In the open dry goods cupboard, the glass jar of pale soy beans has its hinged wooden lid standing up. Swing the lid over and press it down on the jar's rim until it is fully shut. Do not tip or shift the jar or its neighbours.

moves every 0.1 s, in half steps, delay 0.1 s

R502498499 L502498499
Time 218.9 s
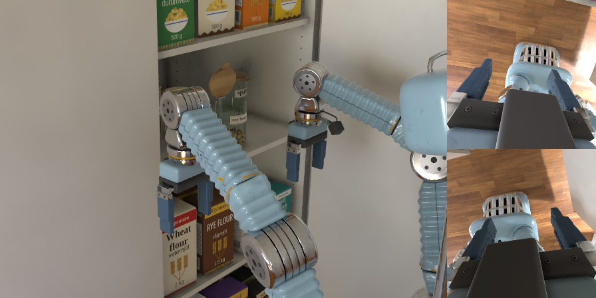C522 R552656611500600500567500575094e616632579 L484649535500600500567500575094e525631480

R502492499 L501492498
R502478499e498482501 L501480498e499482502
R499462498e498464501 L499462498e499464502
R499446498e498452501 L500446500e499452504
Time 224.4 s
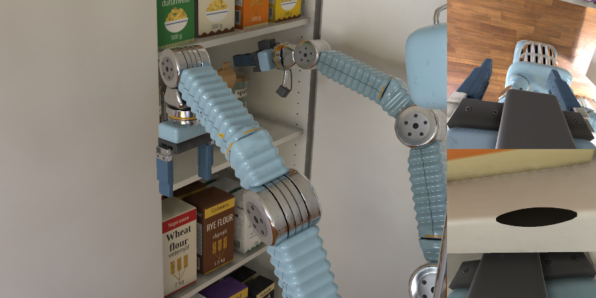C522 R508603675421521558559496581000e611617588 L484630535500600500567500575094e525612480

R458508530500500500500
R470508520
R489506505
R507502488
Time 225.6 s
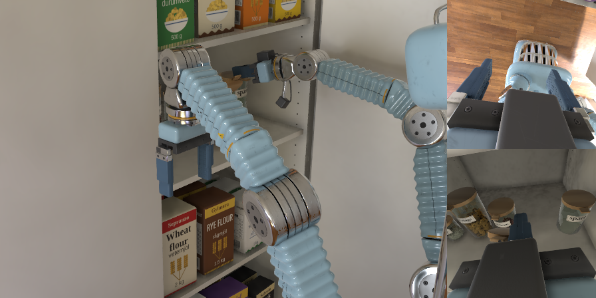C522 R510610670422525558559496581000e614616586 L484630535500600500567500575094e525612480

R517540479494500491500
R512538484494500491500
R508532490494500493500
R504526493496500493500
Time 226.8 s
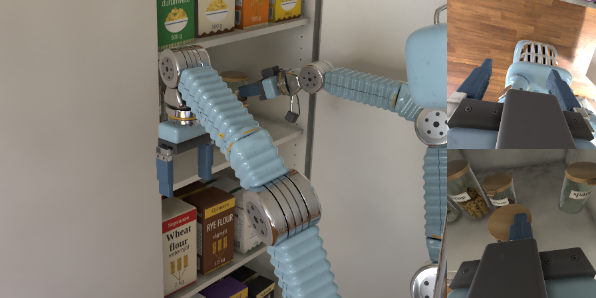C522 R514622665424534556558496581000e620614583 L484630535500600500567500575094e525612480

R561454455510498516540
R583456439510498514540
R588470433506498507540
R589482431503500503540
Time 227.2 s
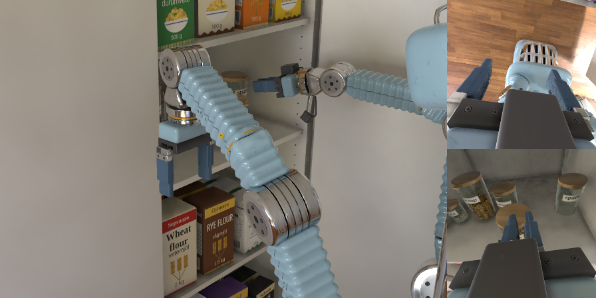C522 R526614657421523557558496581022e633613577 L484630535500600500567500575094e525612480

R588488433501500502540
R572492444500500500540
R551494460499498498536
R527498478
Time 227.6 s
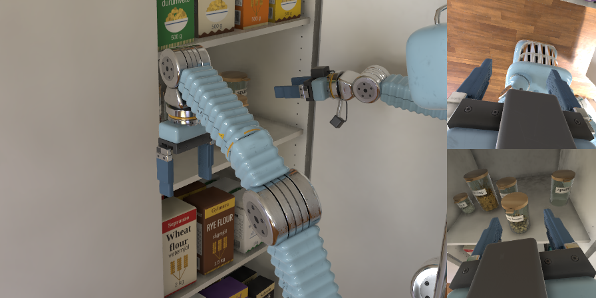C522 R541613645421521557558496581080e651615567 L484630535500600500567500575094e525612480

hold
R501498498
hold
hold
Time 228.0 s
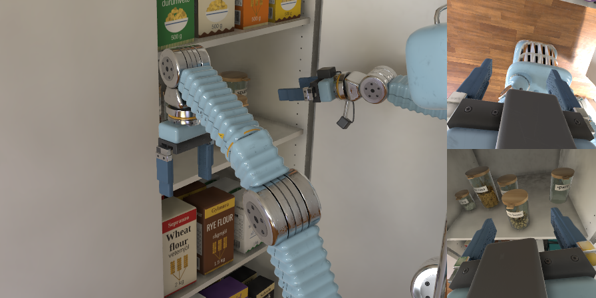C522 R543613643421522557557496582094e654616565 L484630535500600500567500575094e525612480

hold
hold
hold
hold
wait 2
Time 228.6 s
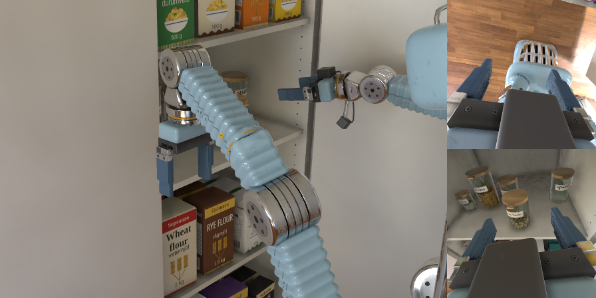C522 R543613643421522557557496582094e654616565 L484630535500600500567500575094e525612480

hold
hold
hold
hold
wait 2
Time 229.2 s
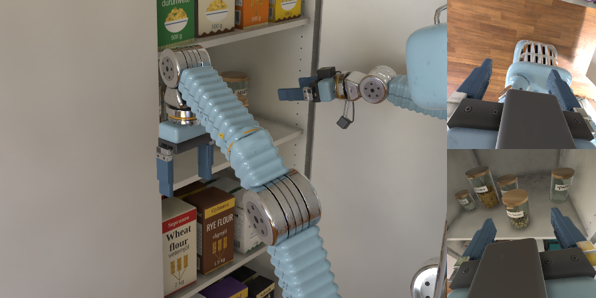C522 R543613643421522557557496582094e654616565 L484630535500600500567500575094e525612480

done
